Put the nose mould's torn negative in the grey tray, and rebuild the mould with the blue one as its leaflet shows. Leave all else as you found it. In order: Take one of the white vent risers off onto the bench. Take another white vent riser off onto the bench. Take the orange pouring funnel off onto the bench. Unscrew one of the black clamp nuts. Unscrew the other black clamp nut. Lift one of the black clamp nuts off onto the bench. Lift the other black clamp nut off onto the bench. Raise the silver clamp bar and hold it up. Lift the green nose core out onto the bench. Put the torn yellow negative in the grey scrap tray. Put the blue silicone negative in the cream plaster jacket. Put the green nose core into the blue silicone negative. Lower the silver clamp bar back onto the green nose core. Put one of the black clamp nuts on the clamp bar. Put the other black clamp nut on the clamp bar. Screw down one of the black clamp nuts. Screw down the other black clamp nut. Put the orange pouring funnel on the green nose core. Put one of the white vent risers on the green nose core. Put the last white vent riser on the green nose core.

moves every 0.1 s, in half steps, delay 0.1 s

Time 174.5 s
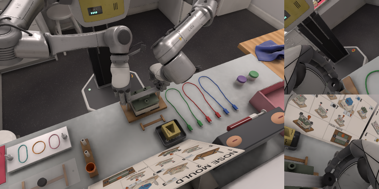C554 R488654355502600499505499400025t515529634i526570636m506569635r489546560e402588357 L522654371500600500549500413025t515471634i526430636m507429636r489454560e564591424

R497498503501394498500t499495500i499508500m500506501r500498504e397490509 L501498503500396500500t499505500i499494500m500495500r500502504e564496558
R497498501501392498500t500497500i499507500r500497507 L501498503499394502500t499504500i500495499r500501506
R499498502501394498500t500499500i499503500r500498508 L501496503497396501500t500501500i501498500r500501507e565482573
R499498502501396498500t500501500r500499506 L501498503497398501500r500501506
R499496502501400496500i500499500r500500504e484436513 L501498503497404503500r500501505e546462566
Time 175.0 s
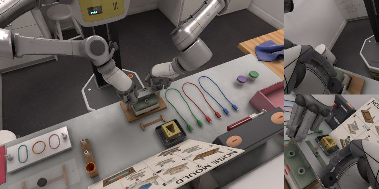C554 R488655355500600501584500446035t514525634i525577636m506575636r489544568e381583359 L522654371502600501599498488035t514475634i526424635m507424636r489455566e580587439

R500496500503410497500e525402513 L500498504497414503500r500501504
R499494497501426496500r500500502 L500496504497428503500
R501492496500440496500r500500501e532470501 L500496504497438501500
R503494499501444498500e513538488 L501498503497442501500
R499498502502440501500 L497498501497440501500e506476519
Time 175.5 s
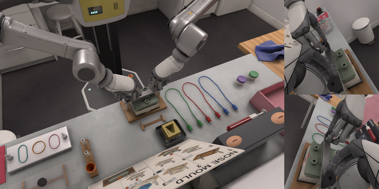C554 R488655355501600502599499514034t514525634i526576636m506575636r489543571e383566362 L522654371501600501584499555034t514474634i526424636m507424636r489457571e587575452

R499498504502434501500 L497500503499436502500e518526521
R500496504500426500500 L496500505500428500500
R503496503500420500500 L501500504498416499500
R501498503502410501500 L499498502496406499500
R501500503501402503500e601544492 L497498501496400500500
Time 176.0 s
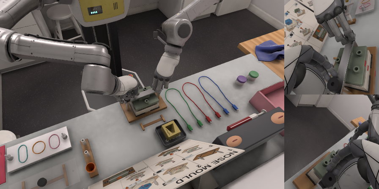C554 R488654355500600502569498572034t514525634i526576636m506575636r489543571e389582358 L522654371500600502532498595034t514474634i526424636m507424636r489457571e591580456

R499500502501398503500 L496498500496396499500
R501498503499394502500t500501500i500499500m501499500e617520507 L497498501499392497500i500502499m500501499e452524423
R499500502499392504500t501505500i500495500m501496500 L497498501499392497500t500497500i500505499m500505499
R499498502497392503500t501506500i500494500m500494500e610504519 L497496501499392497500t501496500i500506500m500505500e434514412
R501498503499418504500t501506500i500494500m500494500 L497496501499418496500t501496500
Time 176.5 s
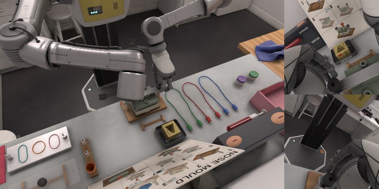C554 R488655355499600502481498598029t515528634i526573636m507573636r489543571e415590358 L522655371498600500440499580029t515473634i526427635m507427635r489457571e583589443

R499496502499462504500t500502500i500494500m500494500 L495496502501462496500t501496500i500504500m500504500
Rt500500499i500494500m500499500 Lt500501500i500506500m500505500
Rt501505499i500497499m500497499 Li500501500m500505500
Rt501511497i499497498m500495497r500500498 L499498502t500497499i499502499m500501499
R497498501498528499500t502516496i499495498m500493497r500500497 L499498502501528498500t501490498i499505498m500503498r500500498
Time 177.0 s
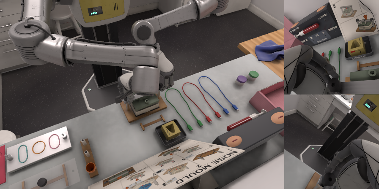C554 R488654355497600501456498590023t515529634i526569636m507569636r489543571e424590360 L522654371499600500421500561024t515472634i526431636m507431636r489457571e576590434

R497498501498570499500t501512497i499495498m500494497r500500497 L497498501501570498500t501485497i498507498m499505497r500500497e544492548
R497498501500598500500t501512497r500500497 L497498501500600500500t501486497i499507498m499506498r500500497
R497498501500608500500t501513497i499494498m499493497r500500497e407496487 L499498502497610501500t501486497i499508498r500500497e557488583
R497498501501608498500t501515496m499492497r500500497e396486494 L499498504497608501500t501486497m500506498r500500497
R497498501501606496500t502516496i499494498r500500497 L499498504499606502500t501486496r500500497
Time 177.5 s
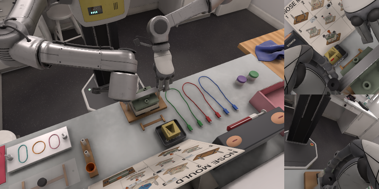C554 R488655355497600501526500596022t515531634i526568635m507569635r489543566e409589357 L522654371501600501482500598021t515469634i526431635m506432635r489456567e586588447

R496496501501600496500t502516496r500501497e407470504 L499498502501604503500t500487497r500500497
R496498501501596498500t501516496r500501497 L499498504499598502500t500487497r500499497
R497498503501586498500t501515496i498493498r500501497 L499498504499588504500t500487497r500499497
R497498503499574497500t501515496r500501498e459448513 L499498502499574504500t500487496r500499497e472426479
R497498501499566497500t501515496 L500498500499566502500t500488496i498509497r500499498e479470475
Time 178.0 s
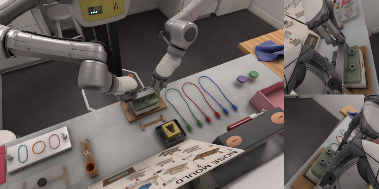C554 R488655355499600503590500544021t515531634i526569635m506569635r489545562e387579359 L522655371501600500564499577021t515469634i526431636m506432635r489455563e590576456

R497498501499562497500t501515496r500502499 L500498500500560500500t500487496e495532479
R499498502499558497500t501514496e491458512 L499498502500558500500t500487496r500498499
R498498506501558498500t501514496e472520500 L499498502502558501500t500487496m500505498
R498500506501570498500t501514496e455590490 L499498502503568499500t499487497
R499500504499584497500t501515496 L497498501501582498500t499488497
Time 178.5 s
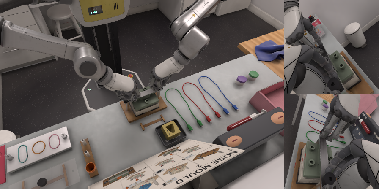C554 R488655355500600503599500489021t515532634i526569635m506569635r489547560e381569362 L522655371500600500595500531021t515468634i525431635m506432635r489453560e587578451

R499498504497596497500t501515496 L497498501500592500500t499488497
R500498504498602499500t501514496 L499498502502600501500t499487497
R501498503498606499500t501514496e568534484 L499498502503606499500t499486496i499508498e427530414
R501498503498608499500t501512497i499494499m500494498 L499498502501608496500t499489497i499507498m500504499
R500498504499610502500t500505499i500498499m500498499e610518489 L499498502501608496500t500496499i500503499m500501499
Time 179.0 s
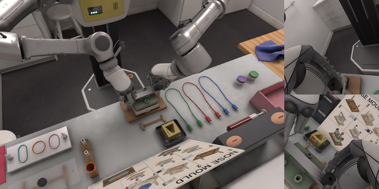C554 R488655355503600501552499415022t515531634i526568635m506569635r489547560e384588358 L522655371499600499584500446021t515469634i525431635m506432635r489453560e577590435

R500498504499604502500t500501500i500501500m500501500 L499498502501604496500t500501500i500499500m500499500e423508436
R500498504499564504500t500501500i500501500m500501500 L499498502501566496500
R501496504499516504500t500500499i500502500m500501500 L499496502501518496500t500501500i500499500m500499500
R499498504499460504500i500502500m500501500 L501498503501460496500t500501500m500499500
R499498502499416502500t500498500i500503500m500503500e420490503 L501498503501416498500t500503500i500498500m500497500e548500539
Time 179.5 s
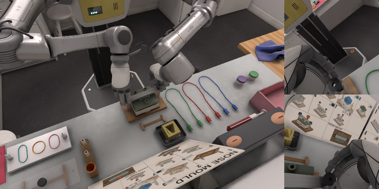C554 R488654355503600499501499400025t515529634i526570635m506571636r489547560e402590357 L522654371499600500545500411024t515471634i526429636m506431635r489453560e564591423

R497500501500396500500t499496500i500505500m500506500r500499503 L501498503500396500500t499504500i500496500m500496500
R497498501500392500500t499496500m500504500r500498506e402484513 L503498503500392500500e571490567
R497498503501392498500r500497507 L501498503500394500500t500501500i500497500m500496500r500501503
R497498501501394498500t500499500r500498507e441464515 L501498503497398501500r500503506e560476573
R497498501501400498500t500501500r500499505 L501498503497402501500r500503507
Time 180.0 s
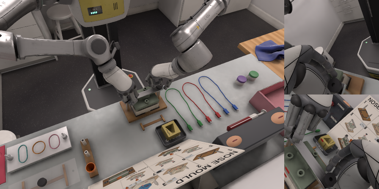C554 R488655355501600501581500442035t514525634i526575635m506576636r489544567e381586359 L522655371501600501598499482033t514475634i526425636m506426635r489454562e579588438

R499498502503406497500e511416510 L503496503497410501500r500502507e539462561
R500496500503420497500 L501496503497422503500
R500492494499436497500r500500501 L500498504497432503500r500500503e512452532
R501494498499440497500e520518492 L501498504497438501500
R499498502502436501500 L499498504498436499500r500500501e506476519
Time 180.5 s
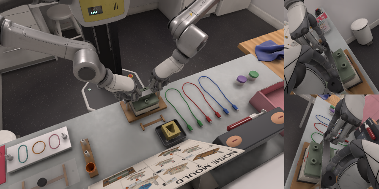C554 R488655355501600501599499512034t514526634i526576635m506576636r489543571e382568362 L522655371501600501585499553033t514474634i526425636m506425635r489457570e588577452

R497498503502432501500 L495498502498432499500e518528521
R502496505502424501500 L494500504497424501500
R504498506502414501500 L499500504497414501500
R502498507502404501500 L499498502496404501500
R499498504501400503500 L498496499496398501500
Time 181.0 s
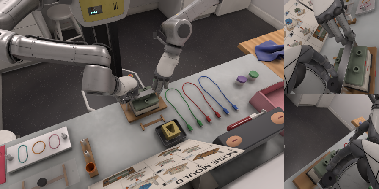C554 R488655355500600502568499573034t514526634i526576635m506576636r489543571e390584358 L522655371500600502531498595033t514474634i526425636m506425635r489457571e591582456

R499498504501396503500e614530497 L497496501496394499500e469536444
R501498504501394503500m500499500e621512506 L497498501499392497500i500501500
R501498504499392502500t501504500i500497500m500495500e619500512 L496498501499390497500t501496500i500505500m500503500
R501498504499392504500i500496500m500494500 L497498501499392497500t501495500m500504500
R501496504499424504500t501504500i500496500m500494499 L497496501499424496500i500506500
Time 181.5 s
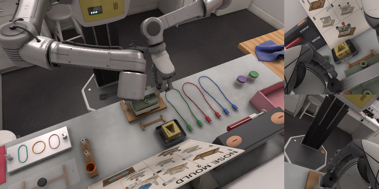C554 R488655355499600501479499598030t515528634i526574635m506573636r489543571e415590358 L522655371498600500438499579029t515473634i526427636m506426635r489457571e583591442

Rt501504500i500496500m500494499 Lt500501500i500506500m500504500
Rt500499500i500496500m500499500 Li500506500m500504501
R497498503499504502500i500496500e508494503 L497496501501506498500i500501500m500504501
R497500501500534500500t500501500i499500500m500499500 L497498501500536500500m500505500e521488523
R499498502500576500500t501508499i499499500m500497499r500500499 L497498501500576500500t500495499i499505498m500502498
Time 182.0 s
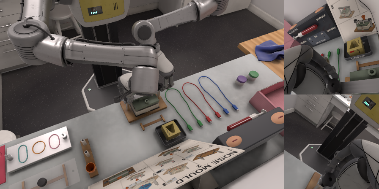C554 R488655355497600500461499592025t515528634i526569635m506569636r489543571e423589360 L522655371500600500425500566025t515473634i526432636m506431636r489457571e577593435

R497498501500602500500t501513498i499496499m500494498r500500497 L497496503500600500500t501489498i499508498m500503498r500500497
R496498500501608498500t501516496i499493498m500492497e404496488 L499498504499608502500t501484496i499510497m500505497e558488581
R496498500501606496500t501514496r500500497 L499498504497608501500t501486497r500500497
R496498500501604498500t501515496i499492498m500491497r500500497e402476500 L499498504497606501500t501487497i498510497m500506498r500500497
R495498502501598498500t501515496i499493498r500500497 L499498504499602502500t501487497r500500497
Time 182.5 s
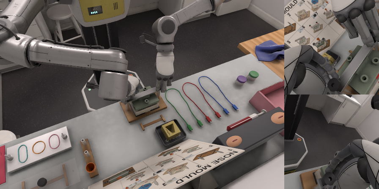C554 R488655355498600502548500588022t515531634i526569635m507569636r489544568e402587357 L522655371502600501506499600021t515470634i527433636m506433635r489457568e589588452

R497498503501592496500t501515496r500500497e424460510 L499498504501596504500t501487497r500500497
R496498501499586496500t501515496r500501497 L501498504501586504500t501487497i498511497r500499497
R496498501499578497500t501515496r500501497 L501498503499576502500t500487497r500499497
R497498501499570497500t501515496r500501497e487428519 L502496501500568500500t500488497r500499497e489500477
R497498501499562497500t501514496e498434516 L501498503500562500500t500488497
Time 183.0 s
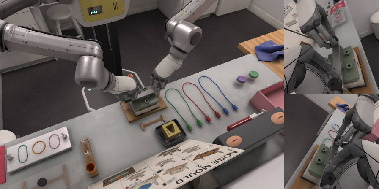C554 R488655355500600502596500528022t515531634i526569635m507569636r489544563e385574360 L522655371501600500576499565021t515470634i526432636m506433635r489456563e589574455

R498498506501556498500t501514496r500501498e483488506 L501498503501558503500t500488497r500499498
R497500508501560498500t501514496e460560494 L499498502502560501500t500488497
R498500506500576500500t501514496r500502499e460598487 L499498502503574499500t500488497r500498499
R498498506499592497500t501514496m499490496 L499498502501588498500t500488497
R499498504499600497500t501514496e513568488 L501498503500596500500t500488497
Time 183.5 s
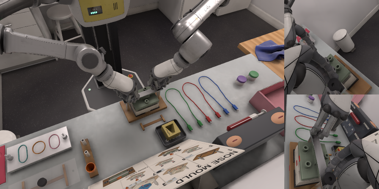C554 R488655355500600502597500475022t515531634i526569635m507569636r489546560e379576361 L522655371501600500598500518021t515469634i526432636m506433635r489454560e586583448

R500498504499604497500t501514496 L501498503502602501500t500488497m500505498
R500498504498608499500t501514496e578530484 L501498503503606499500t500488497e424524417
R501498503497608501500t500509498i499496499m500494498 L499498502501608498500t500493498i499507498m500503499
R501498503497608501500t500502500i500499500m500499500e612514492 L499498502501608496500t500499500i500501500m500501500e421506426
R500496504497592501500t500501500i500501500m500501500 L499498502501592496500t500501500i500499500m500499500e430492442
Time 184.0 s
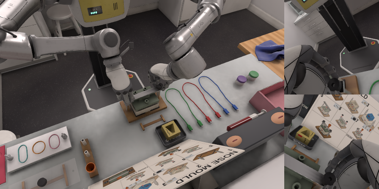C554 R488655355504600500526499404022t515530634i526569635m506569636r489547560e391588357 L522655371499600499566500425021t515470634i526432636m506433635r489453560e571591430

R500498504499552504500t500500499m500501500 L499498502501552496500
Ri500502500m500501500 Lt500501500i500499500m500499500
R501496503499502502500t500499500m500501500 L501498503t500501500m500499500
Rt499496500i500505500m500505500 Lt499504500i500496500m500495500
R499498502t499495500m500506499r500498504 Lt499505500i499492499m500492500r500502504
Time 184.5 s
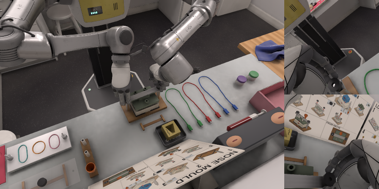C554 R488655355502600499494499400026t515528634i526571635m506571636r489547560e404589357 L522655371500600500538500408025t515472634i526429637m506431636r489453560e563590423

Rt500497500r500499505 Lt499503500i499494499r500501505
Rm500502500r500499506 Lt500501500i500498499m500497500r500501506
Rt500501500r500499506 L501498504t500499500r500501506
Rm500499500r500499505 Li500501500r500501505
Rr500498504 Lr500502504
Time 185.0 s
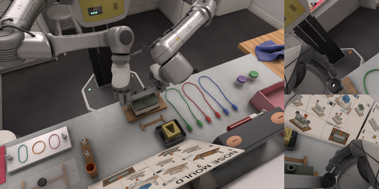C554 R488655355502600498494499400035t514525634i526575635m507576636r489545567e404589357 L522655371500600500538500408035t514475634i526424635m506424635r489455567e563590423

hold
R499498502500498500500 L499500502500498500500
R499498502500464500500 L499500502500464500500
R499498502500422500500e423490501 L499498502500422500500e543500533
R497498501500398500500 L499496504499398502500
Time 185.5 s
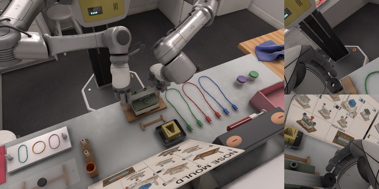C554 R488655355502600499504499400034t514526634i526575635m507576635r489543571e401589357 L522655371501600500547500412034t514474634i525424636m506424635r489457571e565590424

R497498503501390498500e396488511 L500496504499392502500e569486568
R497498501501392496500 L500498504499392502500
R497496501501394496500e432468516 L501496503497396501500
R497498501501398498500 L501496503497402503500e552472568
R499496502501404498500 L501496503497406503500
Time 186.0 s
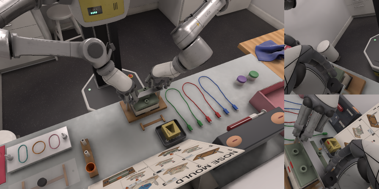C554 R488655356501600501589500454034t514526634i526575635m507576635r489543571e379583360 L522655371502600501600498496034t514474634i525424636m506424635r489457571e582586441

R500496500503418497500e536406511 L501498503497418503500e523452547
R499494496501436496500 L499498504497434503500
R502492494499444497500e527492497 L499496502497442501500
R502496501500442500500e508560484 L499496502497442501500
R499498504502438501500 L497498503497438501500e510500519
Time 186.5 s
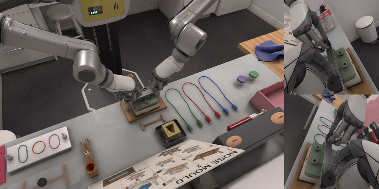C554 R488655355501600501598499519034t514526634i526575635m507576635r489543571e384567362 L523655371501600501581499559034t514474634i525424636m506424635r489457571e587573452

R499498504502432501500 L492500505499434502500e527560525
R502498505502422501500 L496500505498420499500e529594519
R503498503502412501500 L501498503498408499500
R501498503501404503500 L500496500496400501500
R499498502501398503500e610536496 L498496499496394501500e475542452
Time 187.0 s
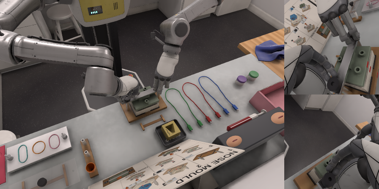C554 R488655355500600502562498578034t514526634i526575635m507576635r489543571e391584358 L523655371500600502523498597034t514474634i525424636m506424635r489457571e591584456

R499498502501394503500 L496496500496392499500
R499496504499392502500t500502500i500497500m500497500e616516509 L496498501499392497500t500498500i500503500m500503500
R499500504499390504500t501504500i500495500m500495500 L497498501501390498500t501495500i500506500m500505500
R499498502499404504500i500495500m500495500e598494519 L496496501499404497500m500505500e436514419
R499498502499446504500t501504500i500495500m500495500e564482513 L495496502499446496500t500499500i500506500m500505500
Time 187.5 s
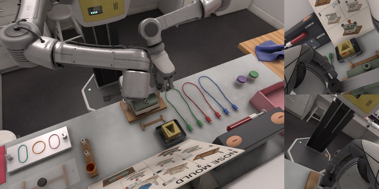C554 R488655355499600502470498595028t515528634i526572635m507572635r489543571e417591358 L522655371498600500432499573028t515472634i525428636m506427635r489457571e582592440

Ri500495500m500495500 L497496503501484496500t500501500i500506500m500505500
R497498503497502503500t501503500i499499500m500495500 L499496504501502498500i500503500m500505500
R497498501497518501500t500502499i499498499m500499499 L497498501501518498500t500497499m500501499
R497498501499556502500t501507498i499496498m500498498r500500499e469500493 L497500501501556498500t501491498i499505498m500503498r500499499
R497498501500590500500t501512497i499493498m500495497r500500497 L497498501500590500500t501486497i499507497m500505497r500500497
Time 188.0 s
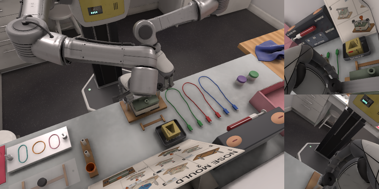C554 R488655355497600500466499594023t515530634i526570636m507568636r489543571e423588360 L522655371500600500428500570024t515472634i526431636m506431636r489457571e578592436

R496498500500606500500t501514497m500494498 L499498504500606500500t501485496i499507497m500507497e562486580
R496498500501608498500t501514496i499493498r500500497 L499496504500608500500t501486497i499507498r500500497
R496498500501606498500t501514496r500500497 L500498504499606502500t501486497r500500497
R495498502501602498500t501513496r500500497 L501498504499604504500t501487497r500500497
R495498502501596496500t501513496r500500497e416466510 L501498504499600504500t501487497r500500497e509446529
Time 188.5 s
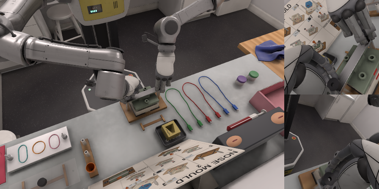C554 R488655355497600502548500588021t515531634i526568635m507567635r489543567e400584357 L522655371501600501505499600021t515469634i526432635m507431635r489456567e590588453

R495498502499590496500t501513496r500501497 L501498503499592502500t500488497i499509498r500499497
R495498502499580497500t501514496r500501497 L501496503499580502500t500488497r500499497
R497498503501572498500t500513497r500501497e481426517 L502496501499572502500t500488497r500499497e482474479
R497498503501562498500t500513497r500501498 L500496500499560502500t500488497r500499498e493524478
R497496503499554497500t500513497e508434518 L499498502499552502500t500488497
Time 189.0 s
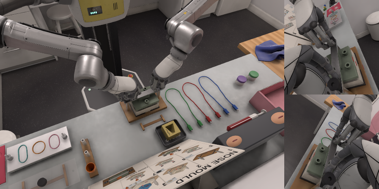C554 R488655355500600503597499523021t515531633i526569635m507568635r489544562e386569361 L522655371501600500579499561021t515469634i527432636m507431635r489455562e589574455

R498498506498548499500t500512497r500502499e487488506 L499498502500548500500t500487497r500498499
R499500508500552500500t500513497e459562489 L499498502502552501500t500488496i498508497
R497500508501570498500t500513497e447608483 L499498502502570501500t500488496
R498498506499588497500t500513497e468608484 L499496502500586500500t500488496
R499498504499600497500t500512496 L499496502500596500500t500488497m500507498
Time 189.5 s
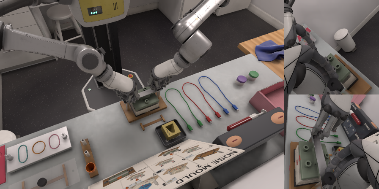C554 R487655355501600502595500468021t516532634i526569635m507568635r489546560e380572361 L522655371500600499599500512021t515469634i526432635m507431635r489453560e587584448

R501498504499604497500t500512496 L499496502503602499500t500487497
R502498505498606499500t500512496e574532485 L499498502503606499500t500487497e427522414
R502498505498608499500t500508498i499495499m500496498 L499498502501608498500t500492498i499505498m500505498
R502498505497610501500t500502500i500499500m500499500e612512490 L499496504501610498500t500498500i500501500m500501500e419506425
R503496503497596501500t500501500i500501500m500501500 L499496504501594498500t500501500i500499500m500499500
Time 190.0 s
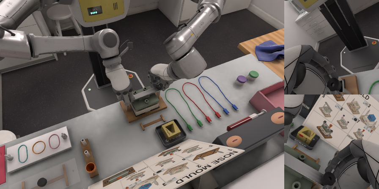C554 R487655355504600500528499404021t515531634i526569635m507568635r489546560e391586358 L522655371499600499568500426022t515470634i526432635m507431635r489453560e572592430

R503496503497552503500t500501500i500501500m500501500 L499496502501552496500e454480464
R501498503499500502500t500501500i500502500m500502500 L499498502501500496500i500499500m500499500
R499498502499446502500t500500499i500502500m500502500e453492500 L497496501501446498500t500500499i500498500m500498500e520490516
R499498502499408502500t500497500i500504500m500504500 L499498504500410500500t500503500i500496500m500496500
R499498502498394499500t499496500i500504500m500504500e401488508 L501498504500394500500t499504500
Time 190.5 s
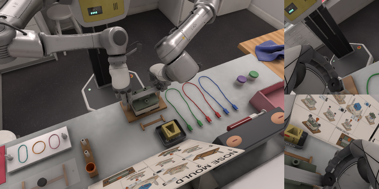C554 R488655355502600499513499401025t515529634i526571635m507570635r489546560e399586357 L522655371500600500555500417026t515472634i526430636m507429636r489453560e566588425

R499498502501392498500 L501498503499392502500t500502500i500497500m500497500r500501501
R497496501501394498500t500499500m500503500r500498504 L501496503499394504500i500497500m500498500r500502505
R497498501501396496500i500501500r500499506e450462514 L500498504499398504500r500501506e556476574
R499496502503400497500r500499506 L500498504497404501500r500501506
R500494500503410497500r500499506e527402514 L501496503497414501500t500500501r500501506
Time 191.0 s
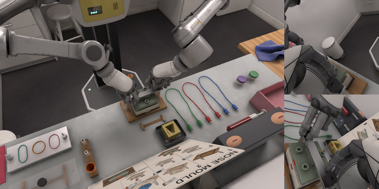C554 R488656356500600501593500463033t515526634i526575635m507575635r489545565e379580360 L522655371501600501600499506033t515474634i526424636m507424636r489455565e583584443

R501494498501428496500r500499505 L501496503497430503500
R502494494499444497500r500499504e539458504 L501498503497442503500r500501503
R501494498498450499500e512530490 L499500502497446501500
R499496504500444500500 L497498503498442499500
R497498503502438501500 L494498504498440499500e514508520
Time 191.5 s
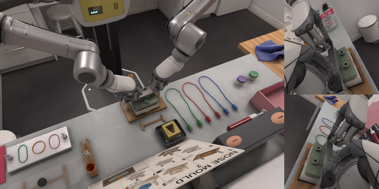C554 R488655355501600501598499522034t515526634i526576635m507576635r489544571e385567362 L523655371501600501579499562033t515474634i526424636m507424636r489456571e587572452

R499498504502432501500 L493498506497434501500e529564526
R503498503502422501500 L500500504497420501500
R503498503501412503500 L501500503497410501500
R501498503501404503500e595542492 L498498499496402499500
R497500501499400502500 L497498501498396499500
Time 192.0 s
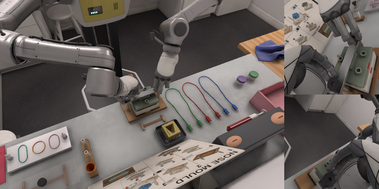C554 R488655355500600502560498580034t515526634i526576635m507576635r489544571e393584358 L522655371500600501520499598033t515474634i526424636m507424636r489457571e591582456

R499498502499396502500 L496496500498394499500e461528432
R499500502499392504500t500502500i500497500m500497500e615518512 L496496501499392497500t501496500i499503500m500503500
R499498502499392504500t501504500i500495500m500495500 L497496501499390497500t501494500i499506500m500506500
R499496502499408504500m500495500 L497496501499408496500t501494500
R499500502499448504500t501504500i500495500m500495500 L497500503499450496500t500499500i500506500m500506500
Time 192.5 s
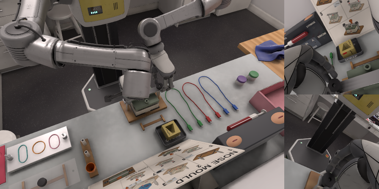C554 R488655355499600502469498595028t515528634i526572635m507572635r489544571e418589359 L522655371498600500430499571026t515471635i525428636m507428636r489457571e581589440

Rt500499500i500495500m500495500e525498507 Li500506500m500506500
R497500501497498503500i500498500m500498500 L497496501501498498500i500501500m500506500
R497498501t500504499i499498499m500498499 Lt501495499i500502499m500501499
Rt501511498i499496498m500496498r500500497 Lt501489497i499505498m500503497r500500499
R497498501497518501500t501515497i499494498m500494497 L497498501501516498500t502484496i499508498m499506497r500500497
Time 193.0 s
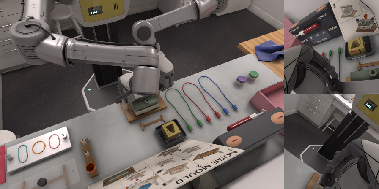C554 R488655355497600501455498590024t515529634i526569635m507569635r489544571e424589360 L522655371500600500421500561023t515470635i526430636m507432636r489457571e576591434

R497498501498558499500t501513497r500500497 L497498501500558500500t501486496e534490540
R497498501500592500500t501513496i499493498m500493497r500500497e433500486 L497498501500592500500t501487497m500506498r500500497
R496498500500606500500t501513497r500500497 L499498504500606500500t501485496i499508497r500500497
R496500500501608498500t501513497r500500497e399486491 L499498504499610502500t501485496m500506497r500500497
R496498500501606498500t501513497m499493498r500500497 L499498504499608502500t501485496r500500497
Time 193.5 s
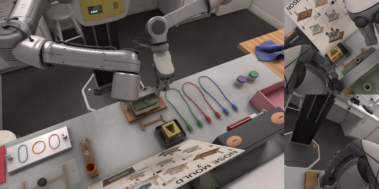C554 R488655355497600501511499599022t515531634i526568635m507569635r489544566e411589358 L522655371501600501466500594021t515469634i526431636m507433636r489456567e585587446

R496498501501602498500t501513496r500501497e405472503 L497498503499604502500t501486496r500499497
R496498501501598496500t501513496r500501497 L497498503499600502500t501486496r500499497
R495498502499590496500t501513497e432456511 L499498504501590504500t501486496r500499497
R495498502499578497500t500513497r500501498 L499498502501576504500t501487497i499510498r500499498e475420482
R497498501499568497500t500513497 L499496502499568502500t501487497e474450473
